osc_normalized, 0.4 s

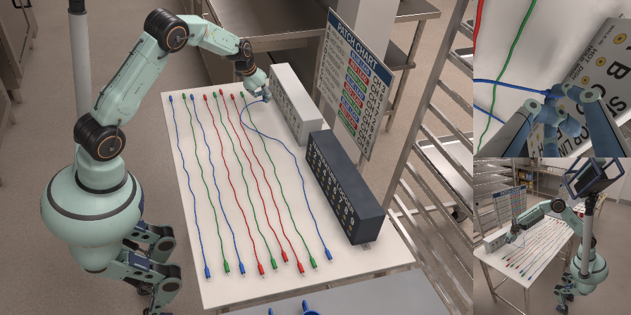R 573 262 65, 43 0 -90, 90 0 43, 17, tips 0 28 100, 11 1 144, -10 2 143. Base. Camera 131 -1050 1037, 18 71 -68, 97 -24 0

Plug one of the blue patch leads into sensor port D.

[0.038, -0.011, -0.017, -0.003, -0.013, -0.015, 0.97, 0.000, 0.000, 0.000, 0.000, 0.000, 0.000, 0.000, 0.000, 0.000, 0.000, 0.000, 0.000]
